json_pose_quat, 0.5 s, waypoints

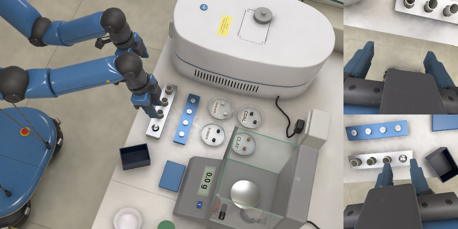R 757 59 155, 34 3 -94, 9 -100 0, 34. L 649 215 111, 34 0 -94, 0 -100 0, 94. Camera 951 -592 1406, -10 46 -88, 95 30 5
{"right": {"position": [0.757, 0.059, 0.155], "rotation": [0.008, -0.984, -0.044, -0.172], "gripper": 0.034}, "left": {"position": [0.649, 0.215, 0.111], "rotation": [0.001, -0.985, -0.001, -0.173], "gripper": 0.094}}

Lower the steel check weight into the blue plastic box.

{"right": {"position": [0.757, 0.059, 0.106]}, "left": {"position": [0.649, 0.216, 0.062]}}
